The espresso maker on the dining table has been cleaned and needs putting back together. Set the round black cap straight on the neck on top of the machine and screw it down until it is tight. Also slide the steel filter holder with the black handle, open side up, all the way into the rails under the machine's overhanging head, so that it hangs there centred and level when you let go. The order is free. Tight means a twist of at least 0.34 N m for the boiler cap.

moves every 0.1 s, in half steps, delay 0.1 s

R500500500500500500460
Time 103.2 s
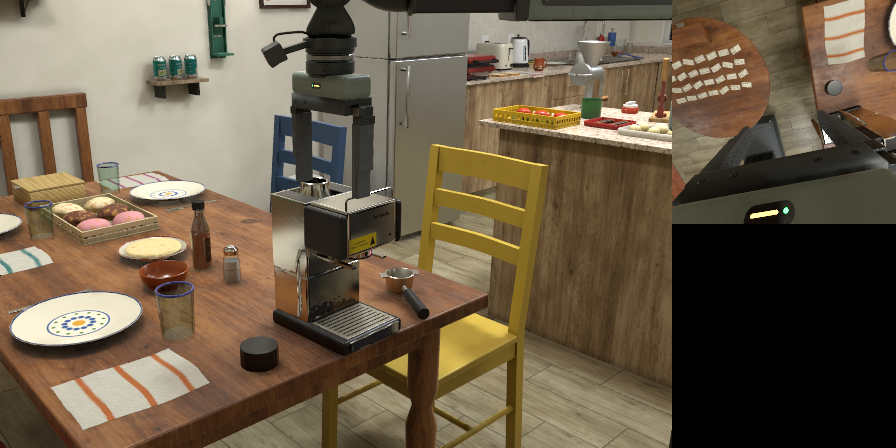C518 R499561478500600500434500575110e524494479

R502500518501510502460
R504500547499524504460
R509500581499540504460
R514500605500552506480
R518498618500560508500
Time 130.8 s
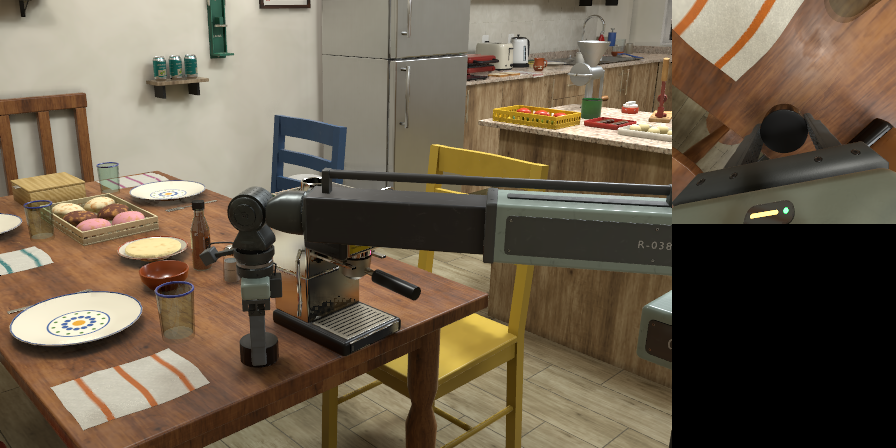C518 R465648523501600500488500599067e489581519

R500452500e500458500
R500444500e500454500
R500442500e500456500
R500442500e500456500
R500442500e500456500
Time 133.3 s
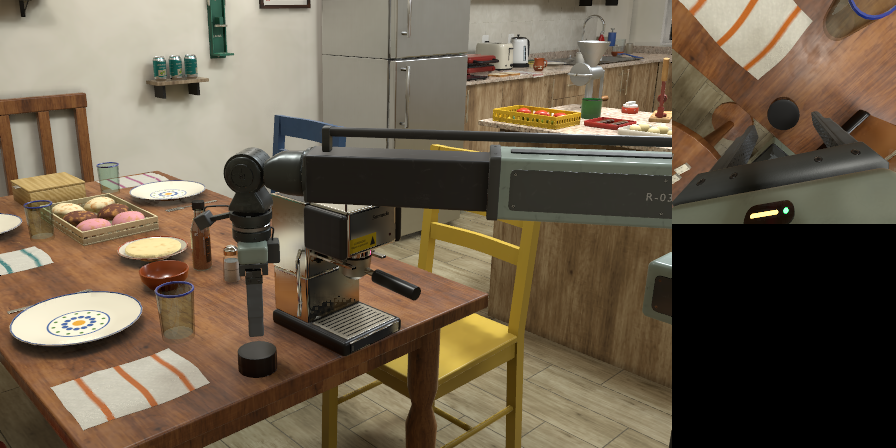C518 R465631519500600500485500599091e489564514

hold
R500502500
R500510500e501510502
R500526500e501526502
R500542500e501538502
R500554500e500546500
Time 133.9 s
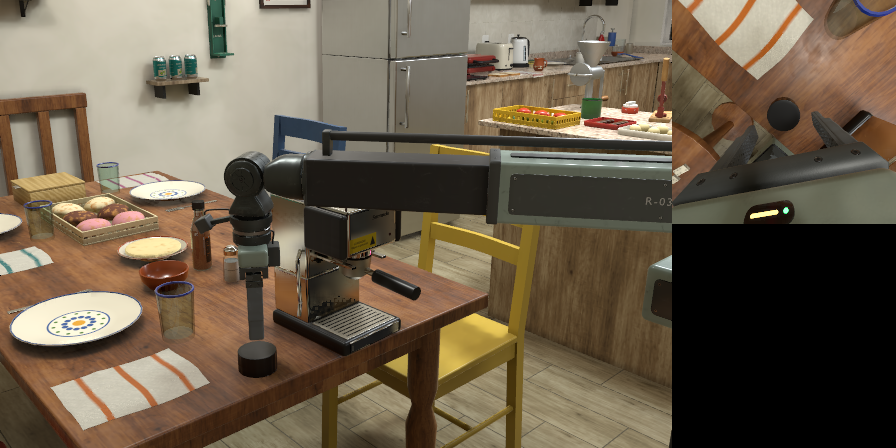C518 R465634519500600500485500599091e489567514

R500560500e500546500
R500558500e500546500
R500558500e500544500
R500552500e500544500
R500538500e500538500
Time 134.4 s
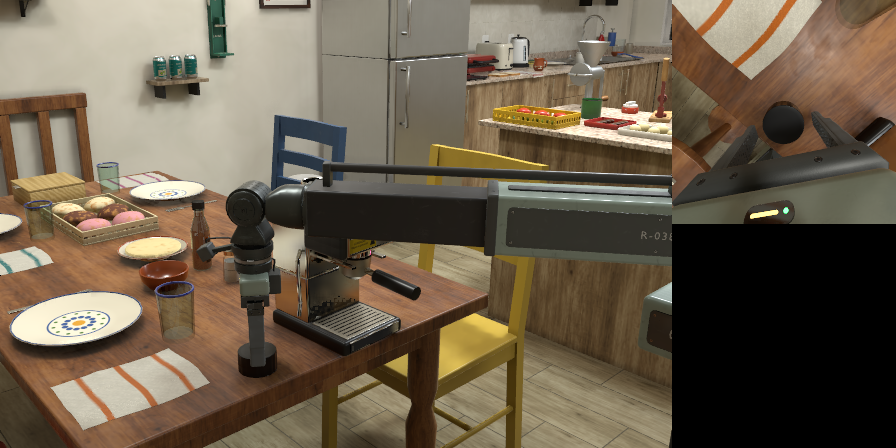C518 R465646519500600500485500599091e489579514

hold
hold
hold
hold
hold
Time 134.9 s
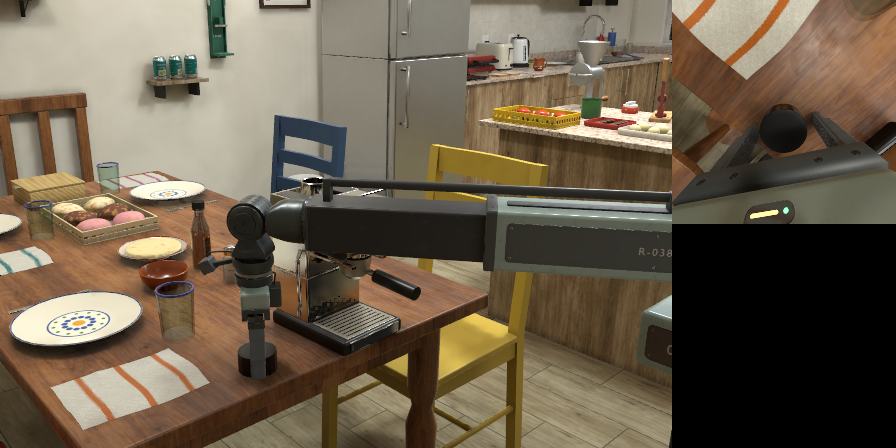C518 R465651519500600500485500599091e489584514

R500500500500500500460
R500500500500500500460
R500500500500500500460
hold
R500500500500500500460
R500500500500500500490
R500500500500500500490
R500500500500500500490
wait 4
R500498500
R500494500
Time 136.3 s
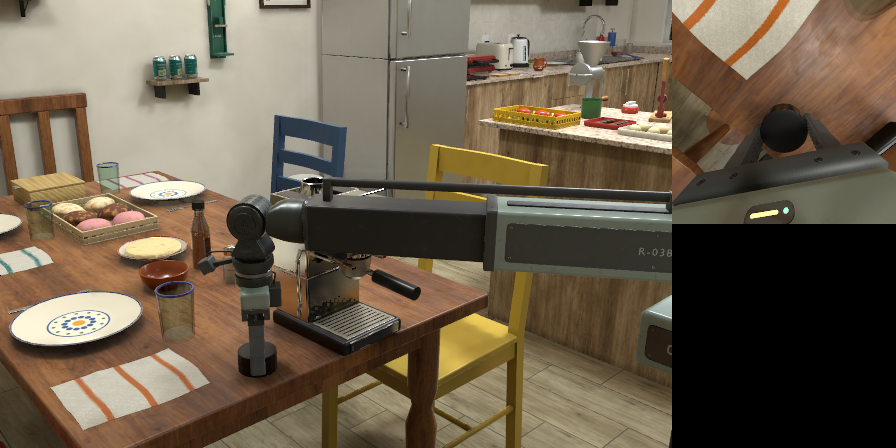C518 R465651519500600500485500599067e489584514

R500486500e500486500
R500476500e500478500
R500468500e500468500
R500462500e500462500
R500454500e500458500
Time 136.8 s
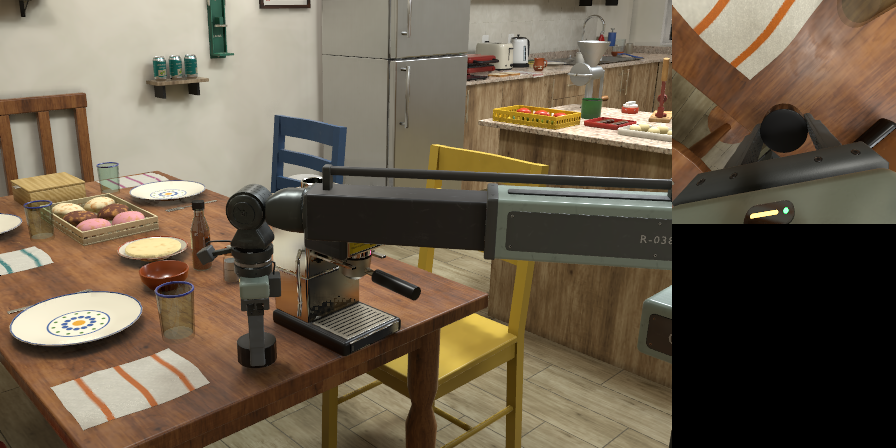C518 R465646519500600500485500599067e489580514

R500446500e500456500
R500442500e500454500
R500442500e500456500
R500442500e500456500
R500440500e500456500
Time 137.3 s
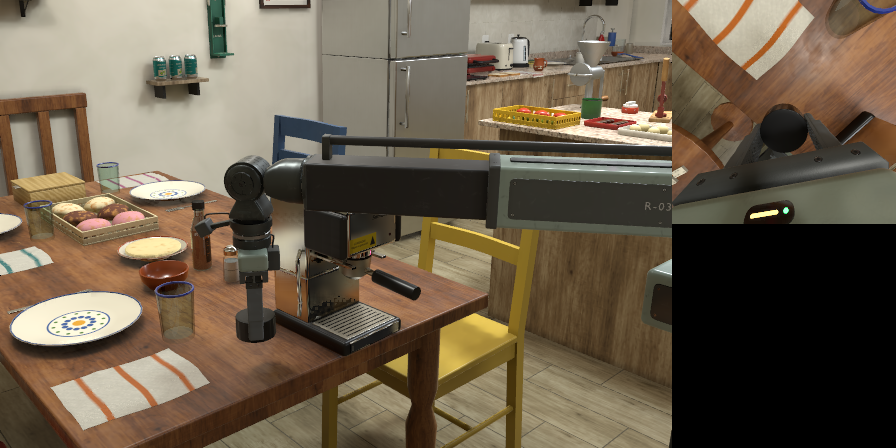C518 R465633519500600500485500599067e489567514

R500442500e500456500
R500442500e500456500
R502442499e500454500
R502442499e500456500
R500442500e498456501
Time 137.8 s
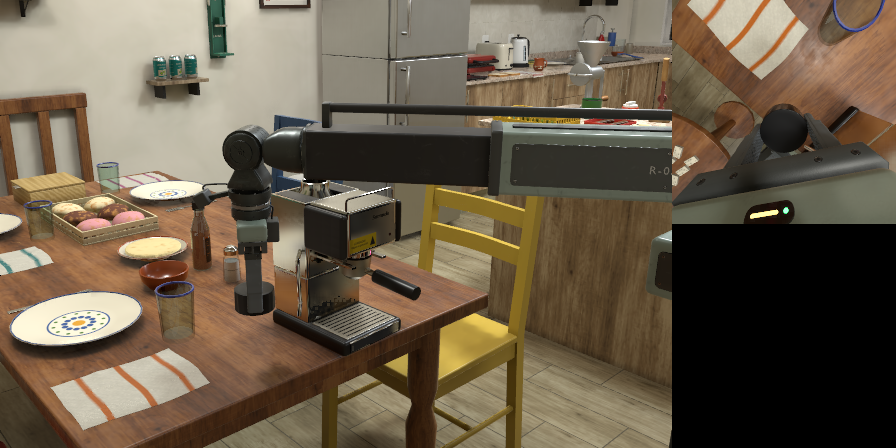C518 R465621519500600500485500599067e489555514

R500442500e498456501
R500442500e498456501
R500442500e498456501
R500440500e498456501
R500442500e498456501
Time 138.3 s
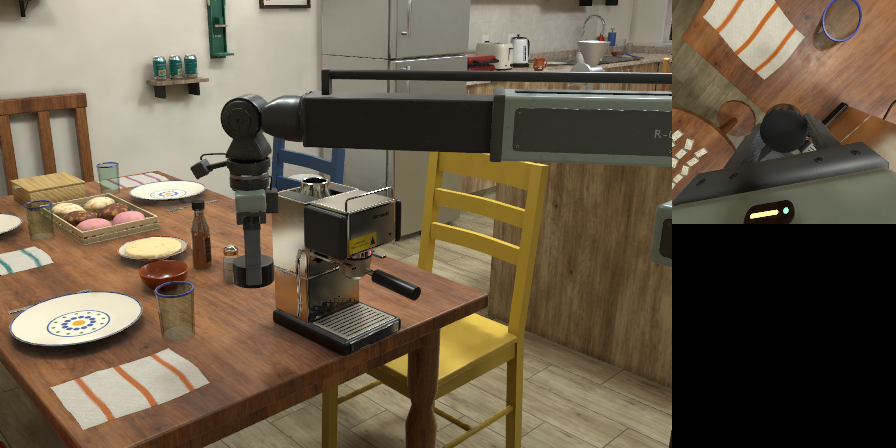C518 R465608519500600500485500599067e490542514

R500442500e498456501
R500440500e498456501
R500442500e498456501
R500442500e498456501
R500442500e498456501
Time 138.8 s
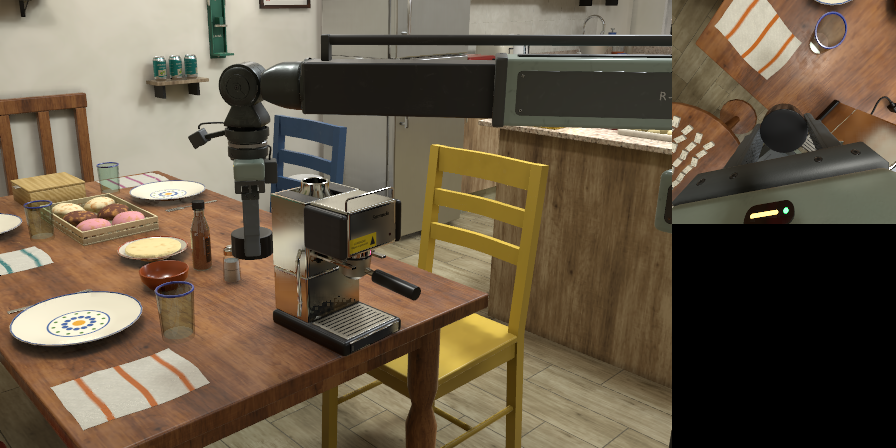C518 R465596519500600500485500599067e489530514

R500440500e498456501
R500440500e498454501
R500442500e498456501
R500442500e498456501
R500444500e500456500
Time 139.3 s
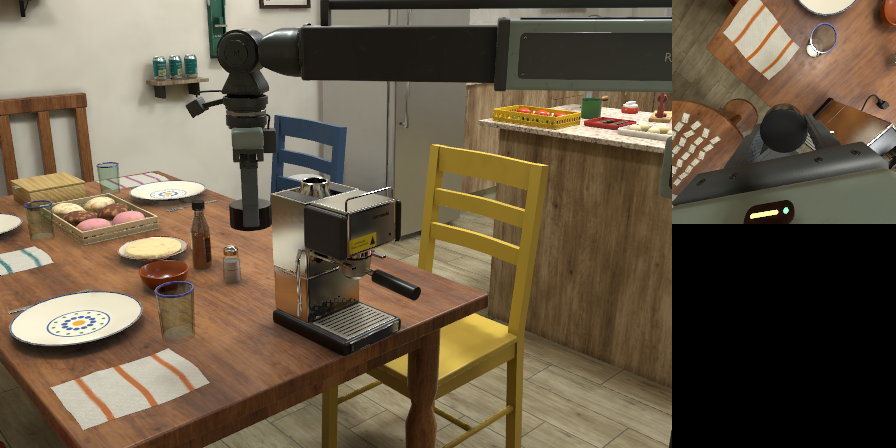C518 R465583519500600500485500599067e489518514

R500452500e500456500
R500462500e500464500
R500476500e500478500
R500490500
hold
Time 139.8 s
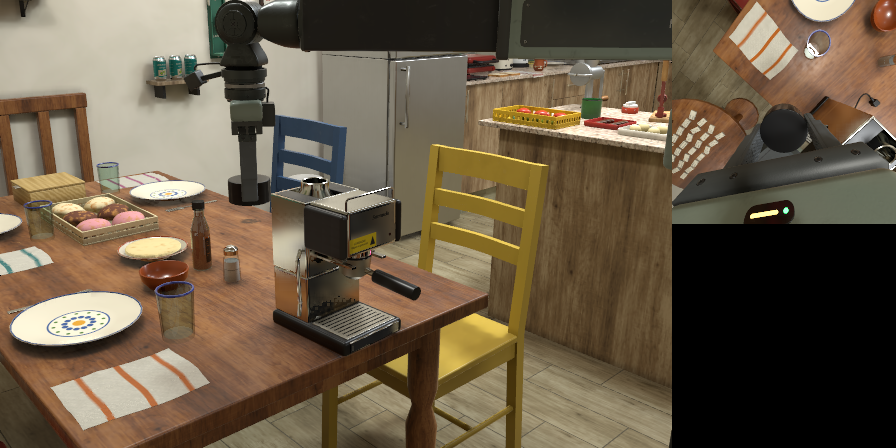C518 R465574519500600500485500599067e489507514

hold
R510500512500480500500
R519500528500456500500
R530500543500436500500
R536500549500424500500
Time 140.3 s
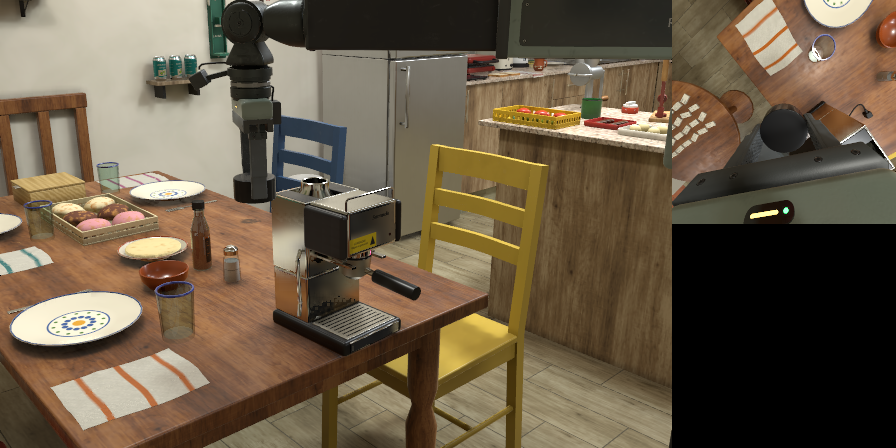C518 R467574523500600500465500594067e491507517

R539500551500418500500
R539500551502416499500
R540500548502416499500
R542500548500414500500
R542500546500416500500
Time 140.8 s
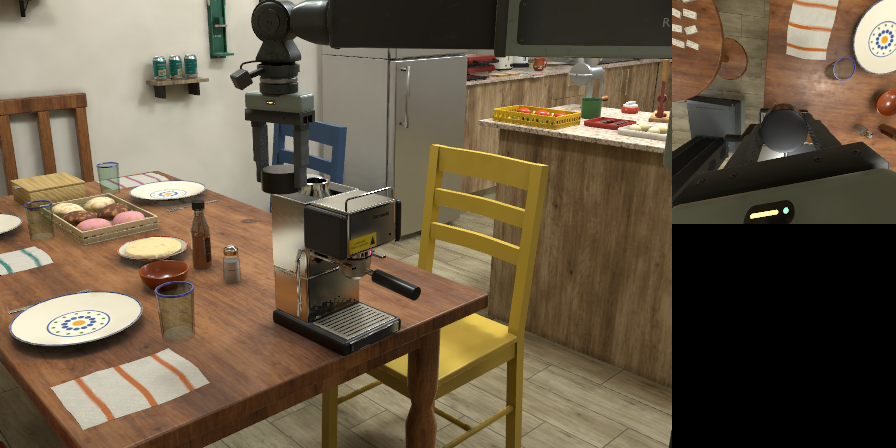C518 R478574536500600500409500542067e501507528

R542500546502418499500
R543500545502416499500
R543500545500416500500
R540500540500422500500
R535500533502430499500
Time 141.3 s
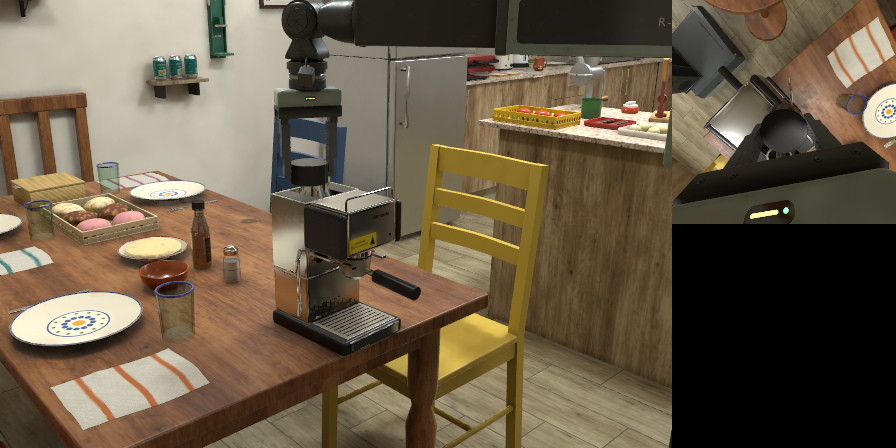C518 R489574549500600499405500467067e511507539

R529500526502444499500
R523500520500458500500
R512500511500476500500
hold
hold
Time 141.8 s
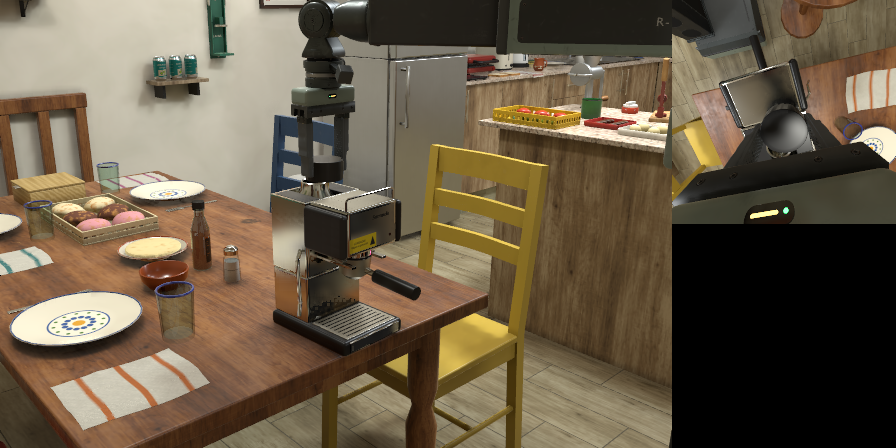C518 R494574554500600500425500434067e517507544

R492500528
R482500556
R478500570
R480500563
R489500539
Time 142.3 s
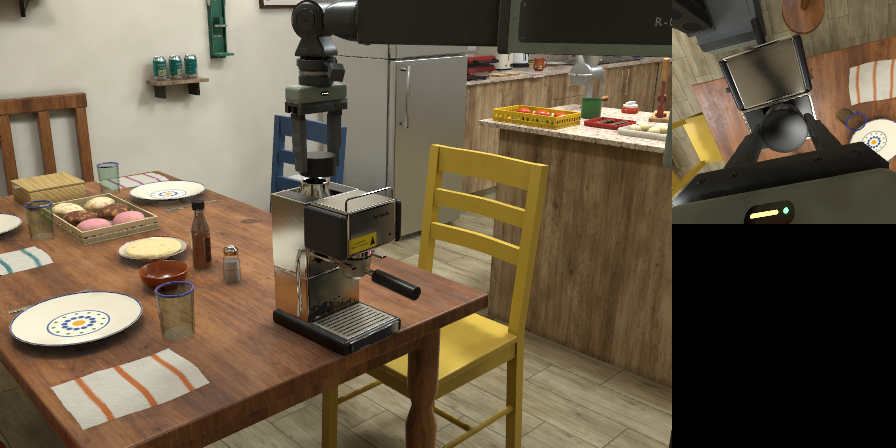C518 R490574565500600500425500434067e513507553

hold
hold
hold
R500500500
hold
hold
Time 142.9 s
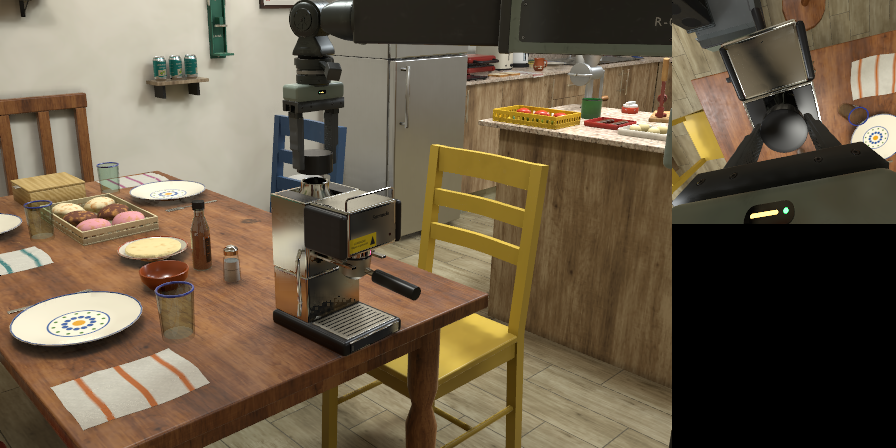C518 R489574569500600500425500434067e512507557

R500502500
R500504500
R500506500
R500506500
R500506500
R500508500
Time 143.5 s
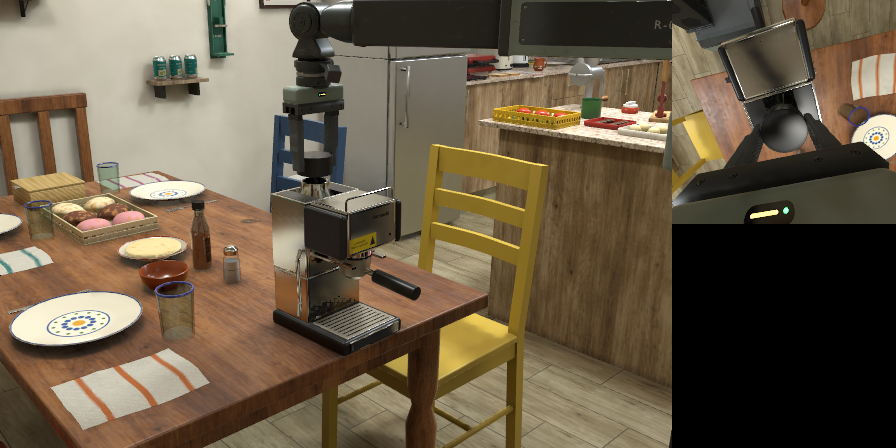C518 R489575569500600500425500434067e512508557

R500508500
R500508500
R500508500
R500510500
R500510500
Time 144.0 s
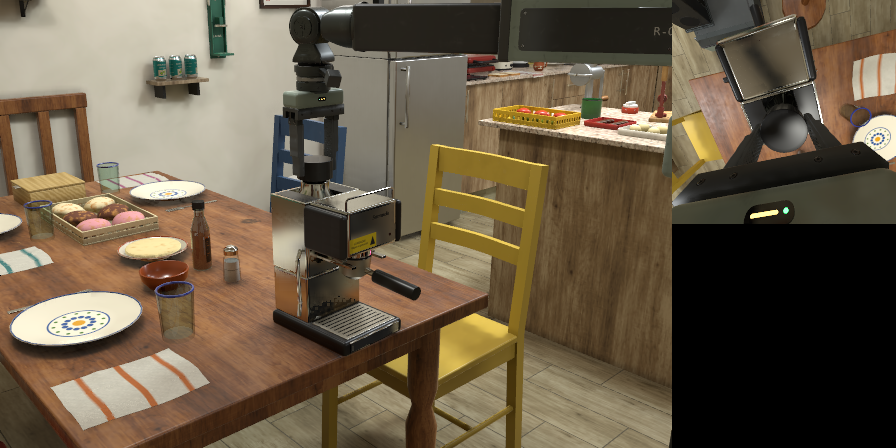C518 R489577569500600500425500434067e512510557

R500510500
R500510500
R500510500
R500510500
R500510500
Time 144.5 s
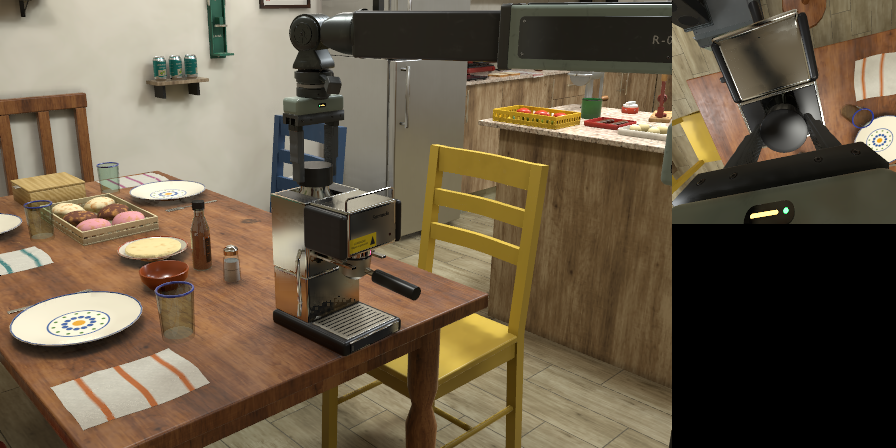C518 R489580569500600500425500434067e512513557

R500508500
R500508500
R500508500
R500508500
R500506500
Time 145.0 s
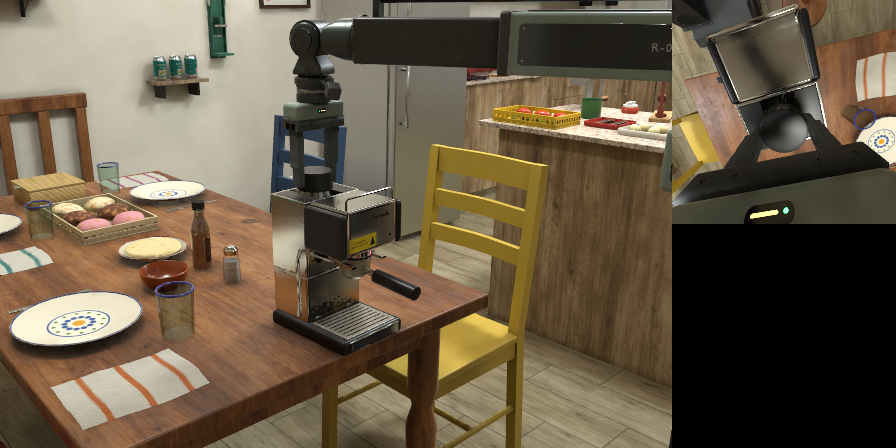C518 R489583569500600500425500434067e512516557

R500500500e502498499
hold
hold
hold
hold
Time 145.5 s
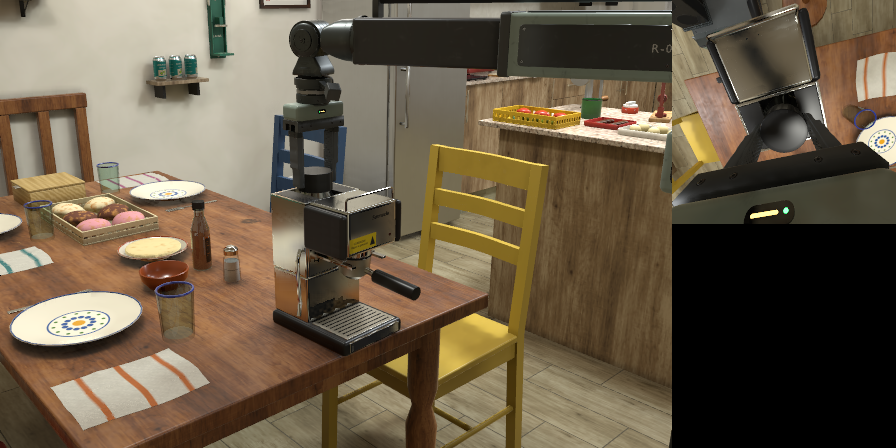C518 R489583569500600500425500434067e511516557

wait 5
R500502500500524500500
R500502500500550500500
R500502500500572500500
R500500500500590500500
R500500500500598500500
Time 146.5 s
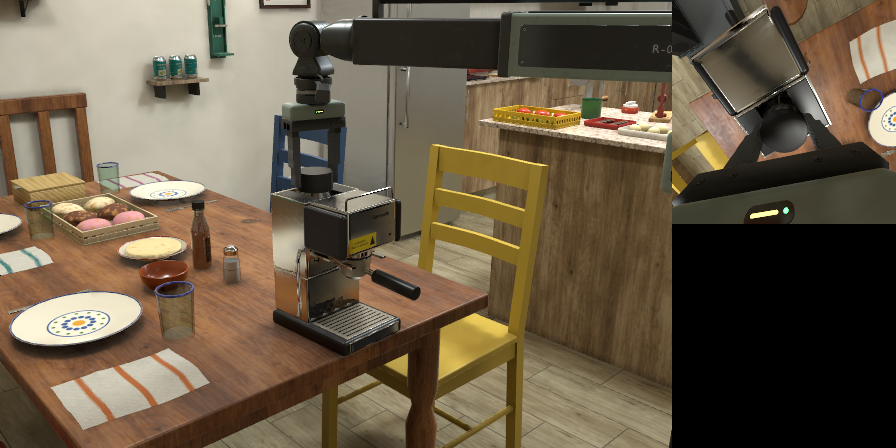C518 R489583569500600500408500460067e511516557

R500500500500600500500
R500500500500598500500
R500500500500598500500
R500500500500598500500
R500500500500592500500
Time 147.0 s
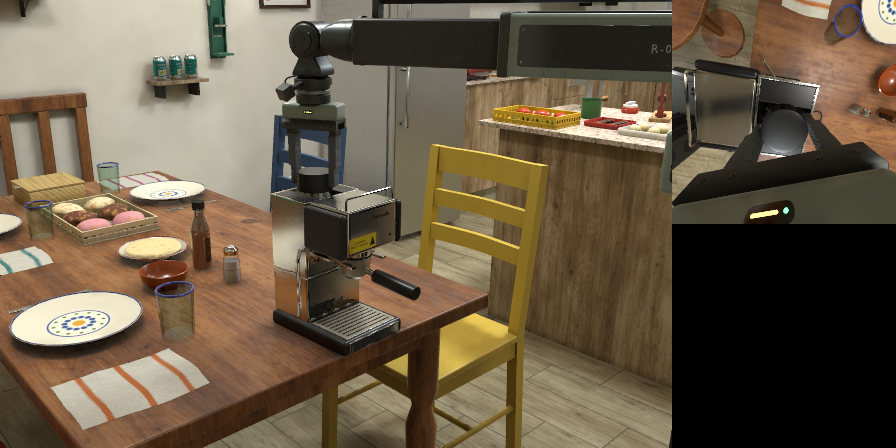C518 R489583569500600500412500547067e512516557

R500500500500558500500
R500500500500522500500
R500500500500504500500
hold
hold
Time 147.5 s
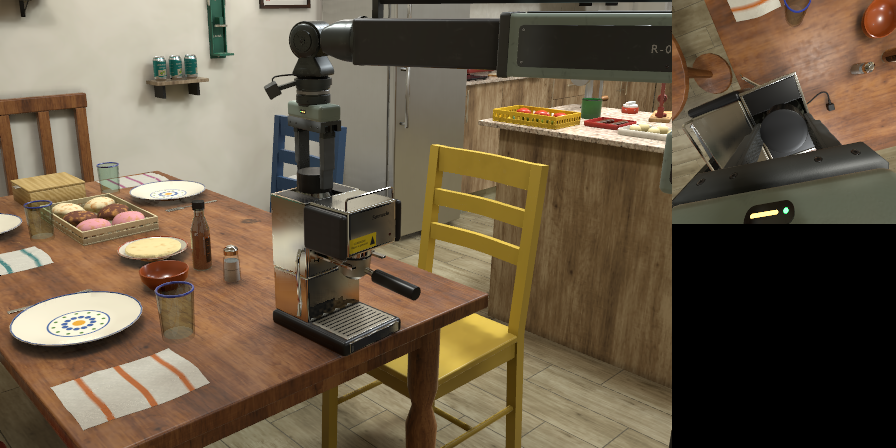C518 R489583569500600500441500580067e512516557

hold
R500502500
hold
hold
hold
R500502500500524500500
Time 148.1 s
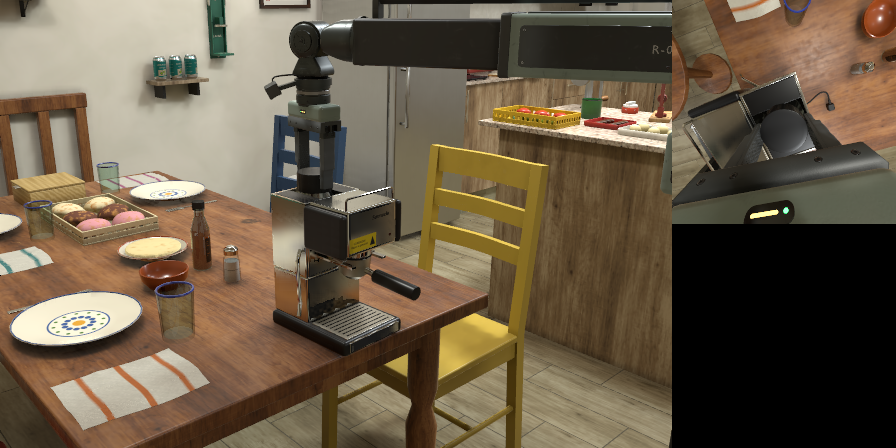C518 R489583569500600500441500580067e511516557

R500502500500550500500
R500502500500574500500
R500502500500592500500
R500502500500600500500
R500502500500602500500
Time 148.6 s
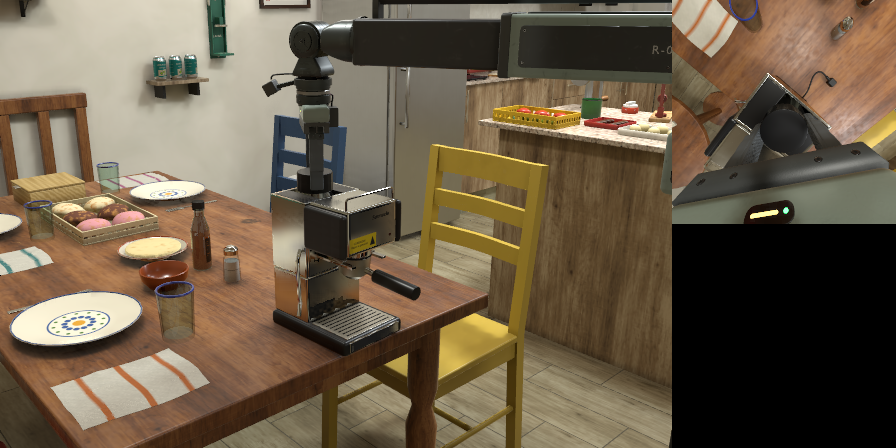C518 R489583569500600500496500600067e511516557

R500502500500604500500
R500502500500604500500
R500502500500604500500
R500500500500604500500
R500500500500604500500
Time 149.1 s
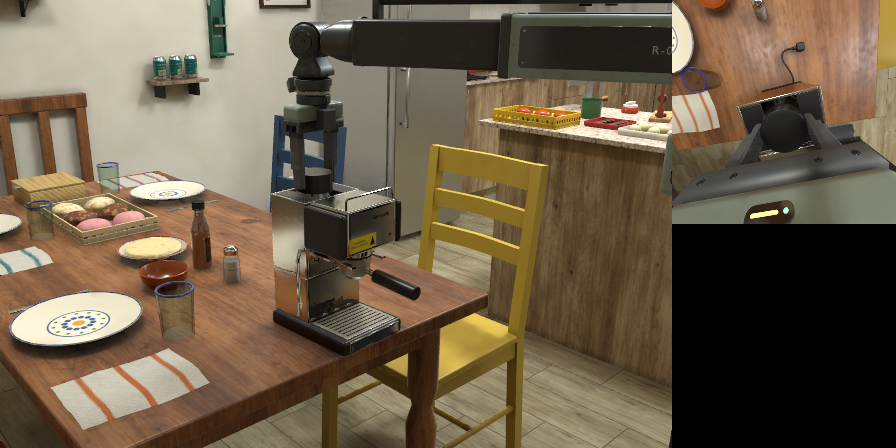C518 R489583569500600500579500562067e511516558

R500500500500596500500
R500500500500562500500
hold
R500500500500504500500
hold
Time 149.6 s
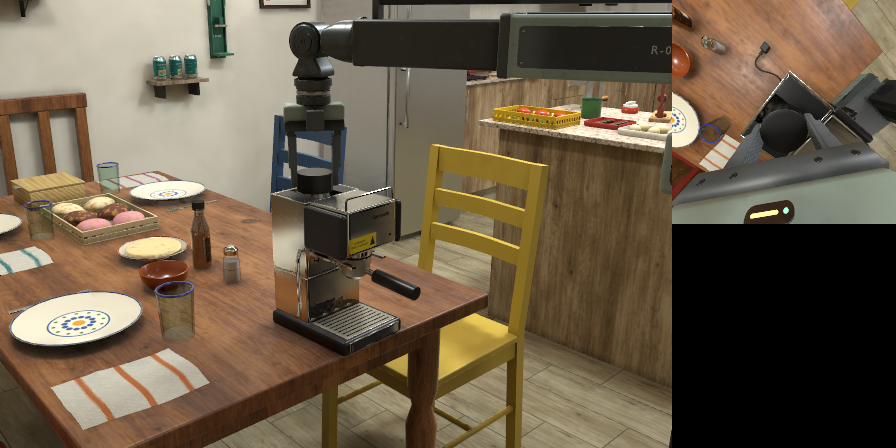C518 R489583569500600500599500511067e512516557

hold
R500502500
hold
hold
hold
R500502500500518500500
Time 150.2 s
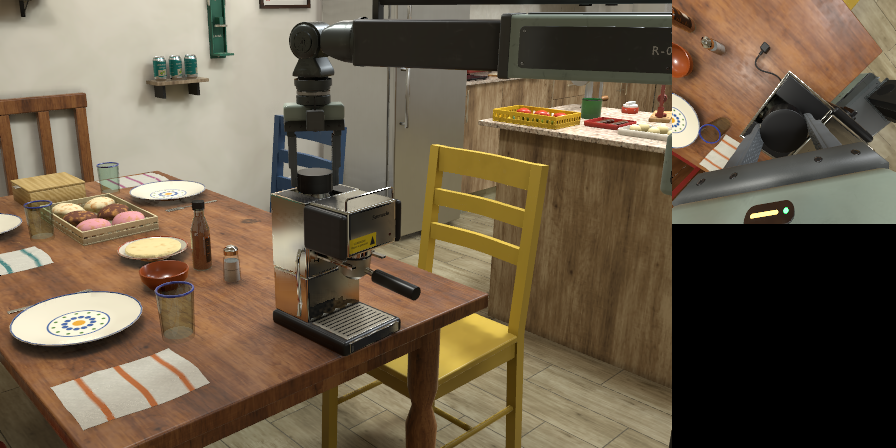C518 R489583569500600500599500511067e511516557

R500502500500534500500
R500502500500542500500
R500502500500544500500
R500502500500544500500
R500502500500542500500
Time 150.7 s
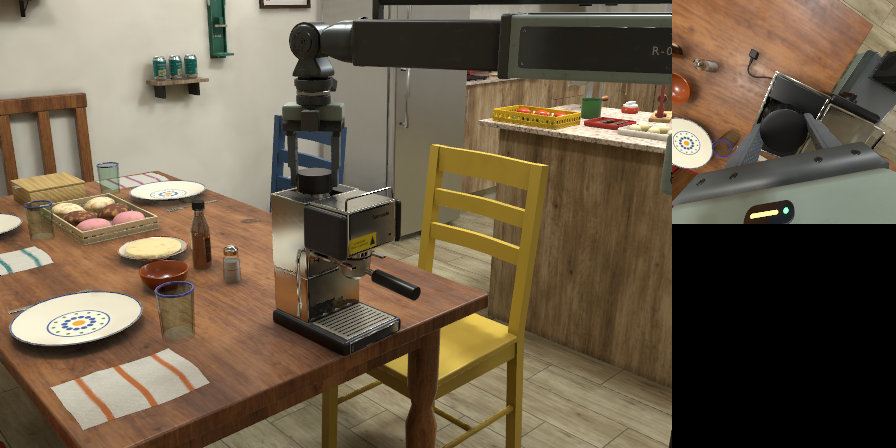C518 R489583569500600500599500483067e511516558

R500502500500542500500
R500502500500542500500
R500502500500544500500
R500502500500544500500
R500502500500544500500
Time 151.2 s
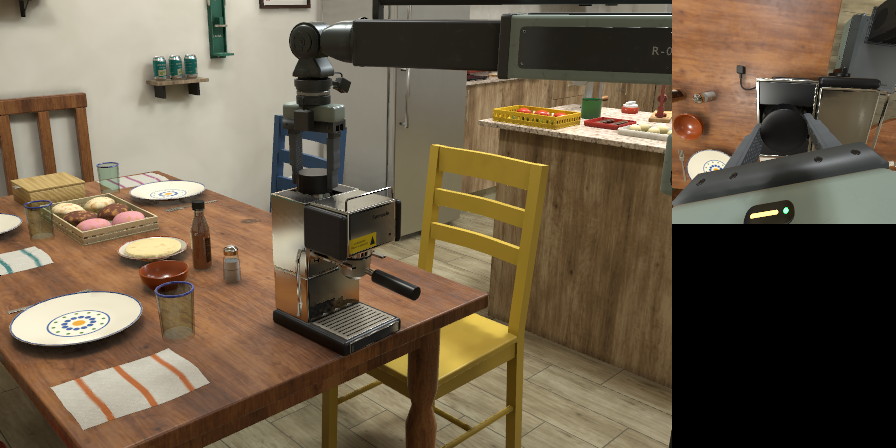C518 R489583569500600500585500447067e511516557

R500502500500544500500
R498500501500488500500
hold
hold
hold
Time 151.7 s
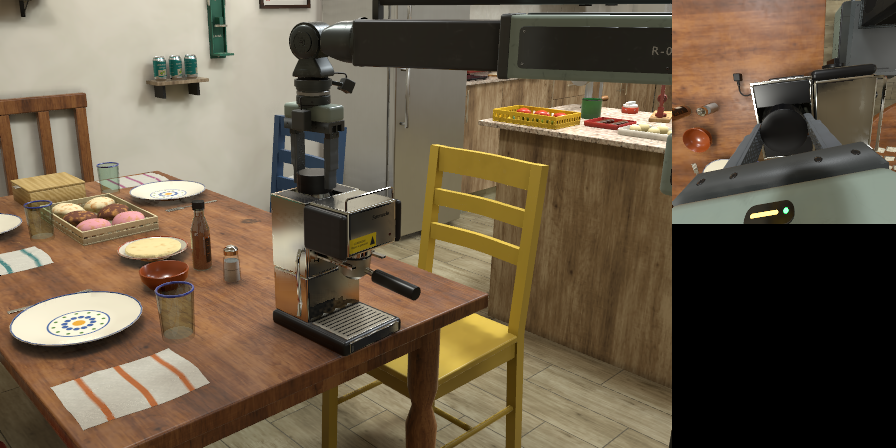C518 R489583569500600500579500438067e511516557

hold
R500500500500500500500
hold
hold
hold
R498500501500500500525
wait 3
R500500500
hold
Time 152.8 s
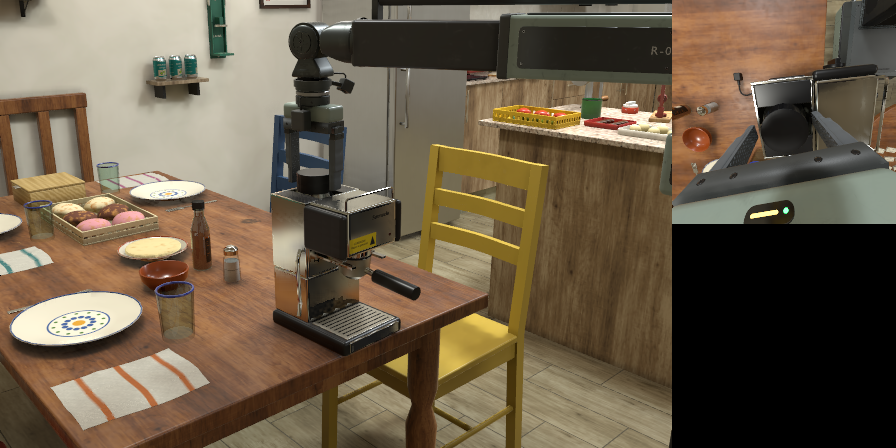C518 R489583569500600500579500438092e511516557

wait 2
R500498500
R500490500e500490500
R500474500e500476500
R500458500e500462500
R500446500e500454500
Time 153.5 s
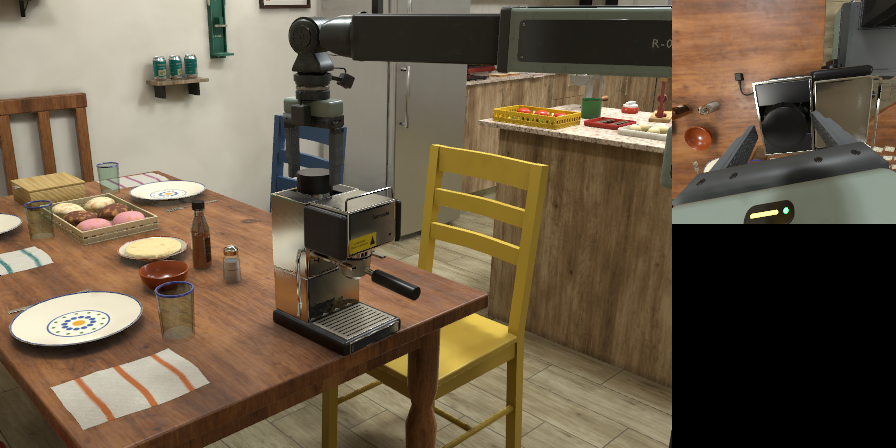C518 R489580569500600500579500438092e511514557

R500442500e500454500
R500442500e500456500
R500442500e500456500
R500442500e500456500
R500448500e500456500
